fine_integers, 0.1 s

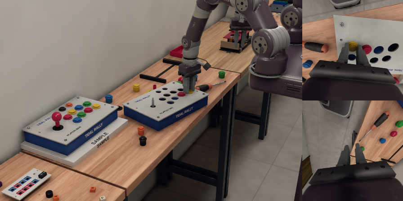R 302 -225 228, 0 0 -100, 87 49 0, 20. L 431 38 75, 1 0 -100, 34 94 0, 25. Base. Camera -302 1646 893, 45 -78 -44, -87 -50 -1
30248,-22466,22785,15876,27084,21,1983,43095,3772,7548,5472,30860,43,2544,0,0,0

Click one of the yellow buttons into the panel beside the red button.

30333,-22477,22759,15886,27102,-6,1983,42939,3873,5851,5478,30883,27,25,0,-5,-3
